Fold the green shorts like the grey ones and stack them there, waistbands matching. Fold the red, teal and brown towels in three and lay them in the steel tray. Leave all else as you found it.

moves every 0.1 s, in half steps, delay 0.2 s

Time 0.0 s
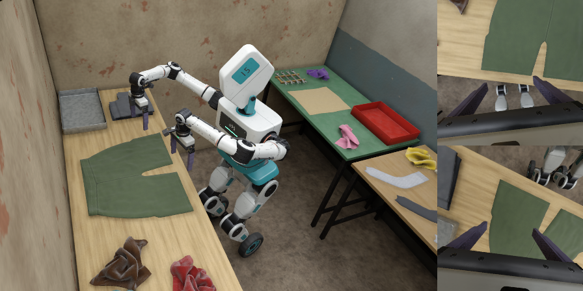C541 R425784605500600500562500422128e462735668 L488782534500600500438500578128e553725497

hold
E490496
E465486
E432473
E402462
E386455
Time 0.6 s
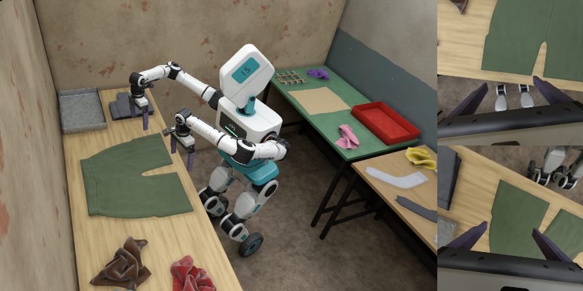C541 R425784605500600500562500422128e462735667 L488782534500600500438500578128e553725497

E388456
E407463
E441477
hold
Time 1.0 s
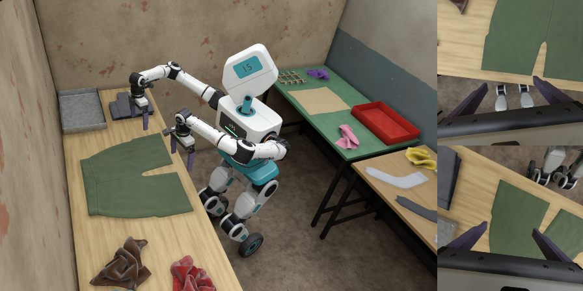C541 R425784605500600500562500422128e462735667 L488782534500600500438500578128e553725497

hold
hold
hold
hold
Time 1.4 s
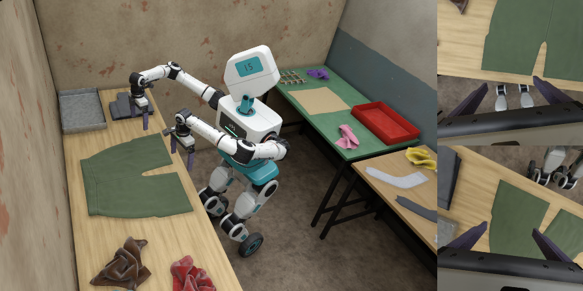C541 R425784605500600500562500422128e462735667 L488782534500600500438500578128e553725497

hold
E501500
E512501
E536502
E567505
E599507
E625509
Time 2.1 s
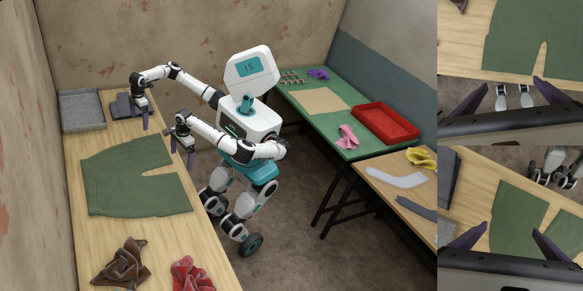C541 R425784605500600500562500422128e462735668 L488782534500600500438500578128e553725497

E644510
E653511
E652511
E642510
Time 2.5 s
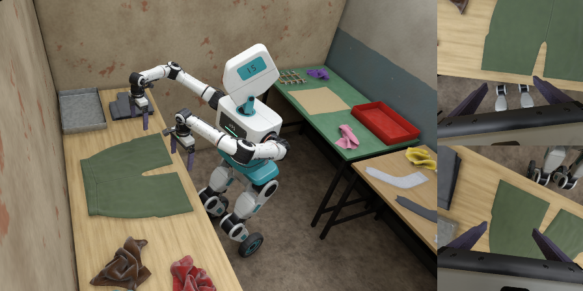C541 R425784605500600500562500422128e462735668 L488782534500600500438500578128e553725497

E623508
E595507
E562504
hold
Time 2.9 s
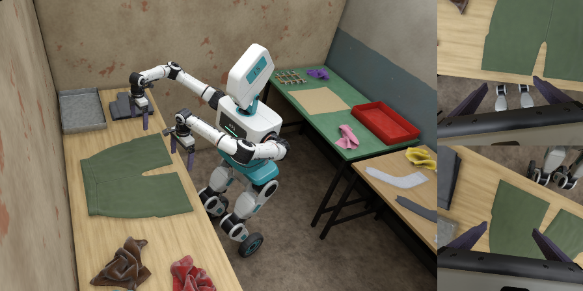C541 R425784605500600500562500422128e462735668 L488782534500600500438500578128e553725497

hold
hold
hold
hold
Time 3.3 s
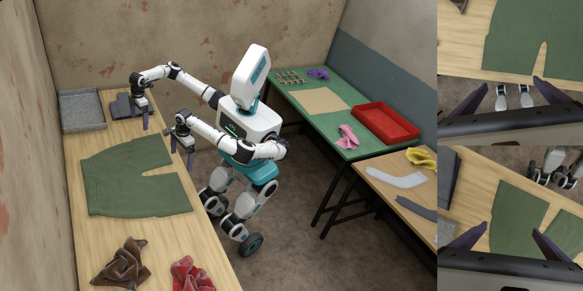C541 R425784605500600500562500422128e462735668 L488782534500600500438500578128e553725497

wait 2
B500500496
B500500487
B500500474
R500500503 B500500461
L500500503 B500500450
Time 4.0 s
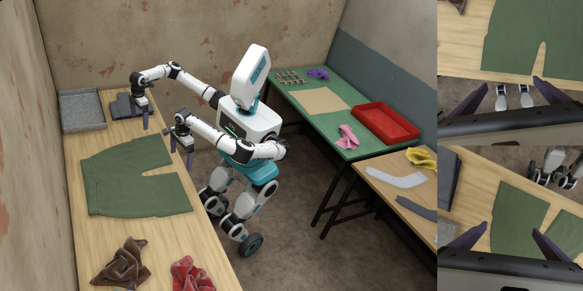C541 R425784607500600500561500421128e463735669 L487782535500600500439500579128e551725497

R500500503 B500500441
L498500501 B500500434
R501500501 L499500501 B500500429
R501500501 B500500426
